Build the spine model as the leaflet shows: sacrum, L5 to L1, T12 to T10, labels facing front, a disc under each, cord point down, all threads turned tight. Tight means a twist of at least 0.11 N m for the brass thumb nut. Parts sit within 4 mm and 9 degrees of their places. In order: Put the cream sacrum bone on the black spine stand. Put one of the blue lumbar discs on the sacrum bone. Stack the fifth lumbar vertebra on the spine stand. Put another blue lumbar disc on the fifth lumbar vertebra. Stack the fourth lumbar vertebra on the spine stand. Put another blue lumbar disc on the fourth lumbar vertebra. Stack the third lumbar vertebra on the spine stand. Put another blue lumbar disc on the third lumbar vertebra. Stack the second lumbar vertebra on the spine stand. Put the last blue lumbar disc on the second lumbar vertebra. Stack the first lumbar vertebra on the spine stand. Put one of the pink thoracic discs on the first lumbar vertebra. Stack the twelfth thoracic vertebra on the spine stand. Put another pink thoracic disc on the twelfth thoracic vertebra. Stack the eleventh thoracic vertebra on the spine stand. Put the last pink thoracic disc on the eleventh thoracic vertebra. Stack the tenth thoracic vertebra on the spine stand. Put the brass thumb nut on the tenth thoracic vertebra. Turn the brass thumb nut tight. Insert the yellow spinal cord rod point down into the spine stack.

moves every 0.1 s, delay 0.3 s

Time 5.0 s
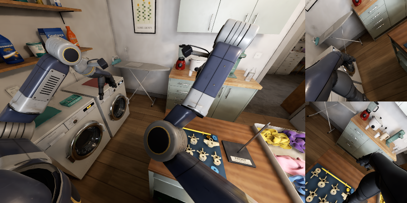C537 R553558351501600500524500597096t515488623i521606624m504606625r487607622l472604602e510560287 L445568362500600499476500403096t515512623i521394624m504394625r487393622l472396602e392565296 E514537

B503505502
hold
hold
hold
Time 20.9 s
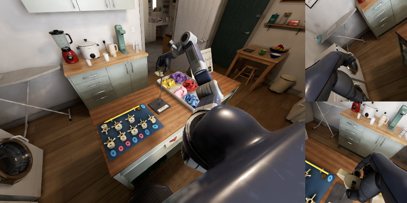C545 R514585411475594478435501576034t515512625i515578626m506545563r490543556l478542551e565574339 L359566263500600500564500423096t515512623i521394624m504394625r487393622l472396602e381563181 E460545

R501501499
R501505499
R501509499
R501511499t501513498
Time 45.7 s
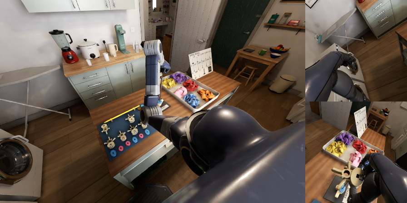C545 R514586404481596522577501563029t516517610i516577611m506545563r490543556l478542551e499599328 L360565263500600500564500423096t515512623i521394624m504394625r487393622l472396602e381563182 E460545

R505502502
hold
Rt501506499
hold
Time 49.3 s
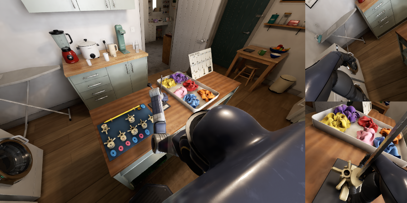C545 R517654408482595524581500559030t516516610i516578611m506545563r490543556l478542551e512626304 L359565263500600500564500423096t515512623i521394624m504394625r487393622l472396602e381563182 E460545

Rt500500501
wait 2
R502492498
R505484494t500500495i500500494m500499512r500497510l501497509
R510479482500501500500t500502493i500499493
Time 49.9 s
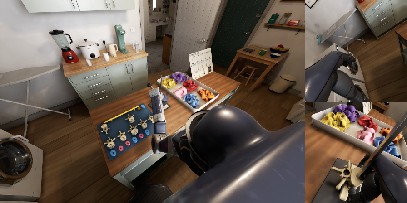C545 R517655408482595524581501559032t516515614i516579614m506545563r490543556l478542551e512626304 L359565263500600500564500423096t515512623i521394624m504394625r487393622l472396602e381563182 E460545

R511480469500503500500i500498494
R497493463500507500500t500502497i500497498r500500503
R479507461499511500500t500504499i501496499m499500500
R471512460499514500500t501512498i502489497m500500497r500500498l500501498
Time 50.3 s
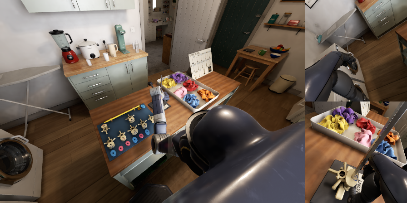C545 R519649405482595524581500558030t516515610i516578609m507543572r490540563l479539557e512627302 L360565263500600500564500423096t515512623i521394624m504394625r487393622l472396602e381563181 E460545

R472512459500515500500t500503499i500497499m500500499r500500499l500501500
R475511456500515500500t500498500i499503501m500500501r500500501
R477510454499514500500i499506502l500500501
R478509453499514500500m500500501r500500501
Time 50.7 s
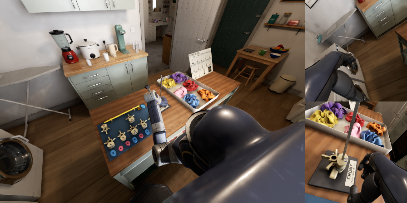C545 R511649386487595527590501543019t516523606i517570606m506544573r490540565l479539559e514632289 L359565263500600500564500423096t515512623i521394624m504394625r487393622l472396602e381563182 E460545

R479508453499515500500
R480508453499515500500
R480508454499514500500
R484508461499512500500e493499486
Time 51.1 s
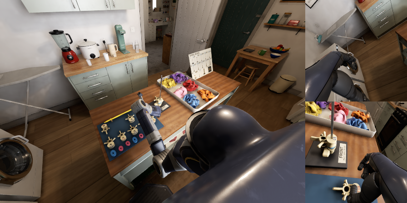C545 R501653367493595530597500523025t516519606i516575607m506543574r490540566l479539560e515634282 L359565263500600500564500423096t515512623i521394624m504394625r487393622l472396602e381563182 E460545

R487509468499510500500e484496479
R489510473499508500500e481495476
R493514481499505499500e490497483
R497517490499503499500
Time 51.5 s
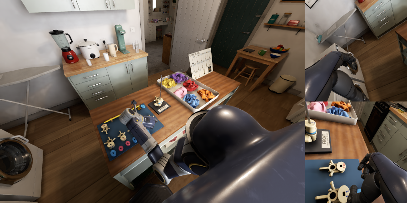C545 R494655351498595530600501505026t516519606i516575608m506543574r490540566l478539560e515634278 L359565263500600500564500423096t515512623i521394624m504394625r487393622l472396602e381563182 E460545

R500512496
hold
hold
hold
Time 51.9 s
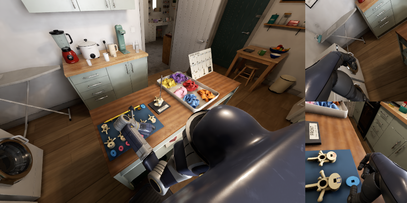C545 R491661342501595530600500497026t516519606i516575608m506543574r490540566l478539560e511633271 L359566263500600500564500423096t515512623i521394624m504394625r487393622l472396602e381563182 E460545

R501507500
R502514501
R502518501
R502517500
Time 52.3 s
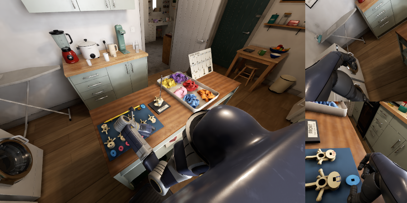C545 R490662342501596529600500496026t516519606i516575608m506543574r490540566l478539560e511633271 L359566263500600500564500423096t515512623i521394624m504394625r487393622l472396602e381563182 E460545

R501514499500499501500
R501509499
R501505500
hold
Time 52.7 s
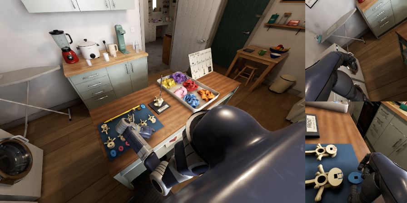C545 R491670342501596529600500497026t516519606i516575608m506543574r490540566l478539560e513634270 L359566263500600500564500423096t515512623i521394624m504394625r487393622l472396602e381563182 E460545

R501502500500500500500t501504500i501496500
Rt501509500i501492500
Rt500503500i500497500m500500499r500500499
Rt500505499i500496499m500500497r500500497l500500497
Rt500506498i501495497l501500497
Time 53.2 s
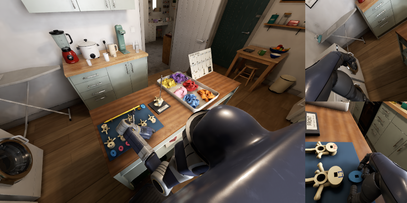C545 R491670342500596530600500497023t516520606i517573607m506543574r490540566l478539560e514634271 L359566263500600500564500423096t515512623i521394624m504394625r487393622l472396602e381563182 E460545

Rt500504499i501496498m500500497r500500497
R501500499t500502500i500497499m500500497r500500497l501501498
R501496499t500499500i500500501m500500497l501500498
R501489500m500500497r500500497l500500498
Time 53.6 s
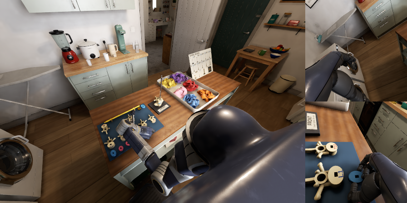C545 R491671342500596529600500497017t517525606i517570607m506544572r490540563l479539557e514634270 L359566263500600500564500423096t515512623i521394624m504394625r487393622l472396602e381563182 E460545

R503479502500498500500t500503500i500497500m500500497r500500497l500500498
R507471505500495500500m500500497r500501498
R514469511500490500500m500501498l500501498
R521470516500485500500t500504499
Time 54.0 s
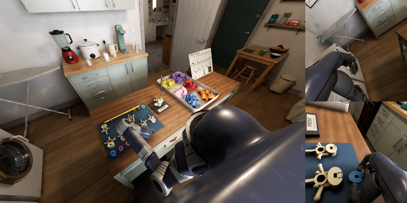C545 R491668342501596529600500497018t517524606i517570607m506544568r490540561l479540555e513634270 L359566263500600500564500423096t515512623i521394624m504394625r487393622l472396602e381563182 E460545

R525473519501482500500i500496499r499501499
R525475519501482500500t501505498i501495498m500500499
R524476518500482500500m500500498r500501498l500501499
R523476518500481500500t500504499r500501498
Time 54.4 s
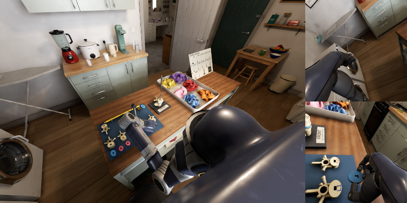C545 R496655347496596529599500512017t517525606i517569608m506544566r490541559l479541553e516634272 L359566263500600500564500423096t515512623i521394624m504394625r487393622l472396602e381563182 E460545

R524476519501481499500t500503499i501497499
R524476519501482500500r500501500
R522476520500482500500t500505499i501496499
R519475521500482500500i500495498r500501500
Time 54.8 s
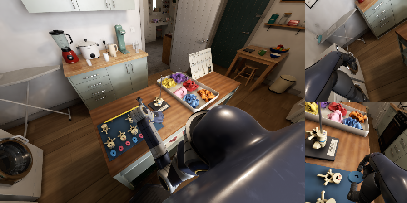C545 R506644355488596526592501539017t517525606i517569607m506545564r490542557l478542552e521635272 L359566263500600500564500423096t515512623i521394624m504394625r487393622l472396602e381563182 E460545

R518475522501482500500t500506498i500494498
R516476522501482500500t500507498i501493498r500500499
R514476523500481500500t500506498i501494498m500501499l500500499
R512475525500481500500t500505498i501495498
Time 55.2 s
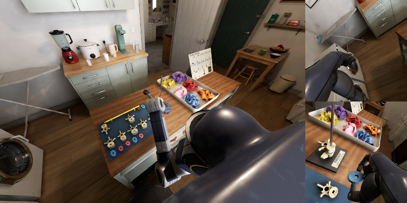C545 R515633364481596522578501562017t517525606i517569607m506545564r490543557l478542552e516634277 L359566263500600500564500423096t515512623i521394624m504394625r487393622l472396602e381563182 E460545

R510475526501482500500i501496499e479479544
R508476527501482500500t500504499
R506476527501482500500t500503499i500497499m500499501l501500501
R504475528501482500500r500500501
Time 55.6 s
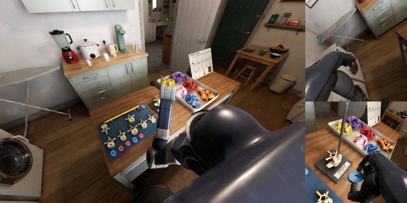C545 R521621374475596516558501582017t517525606i517569607m506545563r490543556l478542551e505628292 L359566263500600500564500423096t515512623i521394624m504394625r487393622l472396602e381563182 E460545

R503475529501481500500m500499502
R502475529501481500500l500499501
R502475528500482500500i501496499
R502475528500482500500i501497499
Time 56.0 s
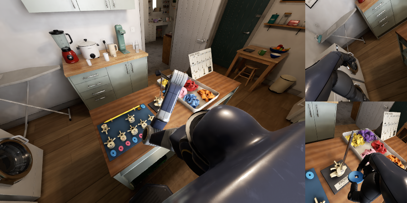C545 R523610386472596509533501594017t517525606i517569608m506545563r490543556l478542551e501617312 L359565263500600500564500423096t515512623i521394624m504394625r487393622l472396602e381563182 E460545

R502475529501482500500
R502477527501484500500i500496499
R502482521501487500500t500504499
R501487514501491501500t500505498i501495498m500501499l500501499
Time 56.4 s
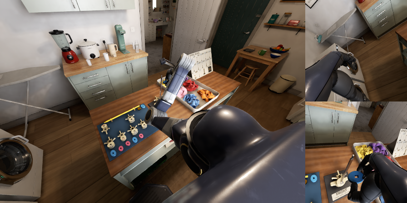C545 R523598400471596499502501600017t517525606i517569608m506544565r490543557l478541552e508599332 L359565263500600500564500423096t515512623i521394624m504394625r487393622l472396602e381563182 E460545

R501494506t500506498i501494497r499500499
R501499501t500505499i501495498m500501498
Rt500503499i500497499m500500499
Rm500499500l501500501
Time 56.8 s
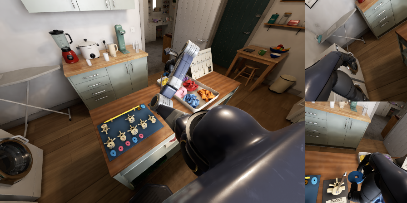C545 R524590409471596495484501599017t517525606i517569608m506545564r490543557l478541552e512591339 L359565263500600500564500423096t515512623i521394624m504394625r487393622l472396602e381563181 E460545

R499501499m500499501r500500501
R492501498500499500500m500499502l501499501
R485501497500498500500
R484504497500498500500
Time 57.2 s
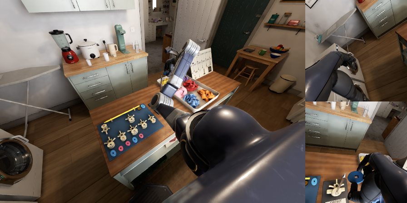C545 R524590409471596495485500599017t517525606i517569607m506545563r489542556l478542552e512591338 L360565263500600500564500423096t515512623i521394624m504394625r487393622l472396602e381563182 E460545

R487507498500498500500
R493508498
R499507499
R501504499
